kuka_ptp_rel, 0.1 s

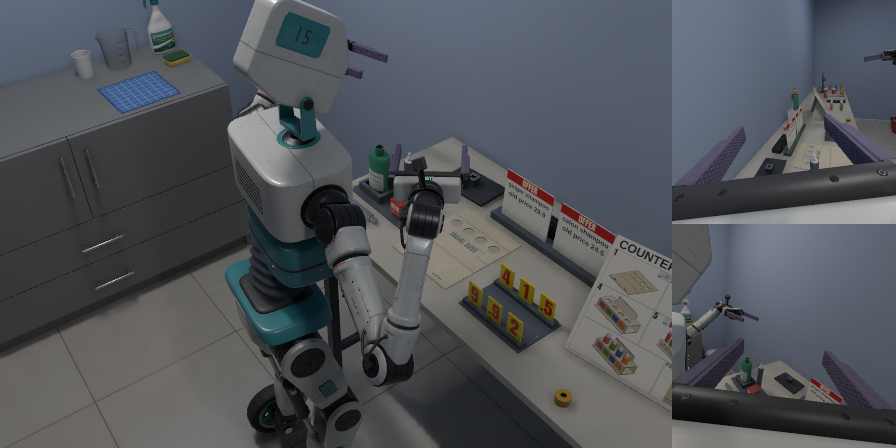R joints -18 59 85 136 -40 69 -11, 269 -251 481, 59 81 -7, 81 -59 4, 128. L joints 17 55 29 96 -54 83 -41, 455 346 379, 48 -88 -7, -87 -48 7, 128. Torso joints 386. Base. Camera -460 -1310 1323, 33 70 -63, 89 -45 -4

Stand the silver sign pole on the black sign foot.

SET_base({forward 0.0, left 0.0, turn_left -3.40})
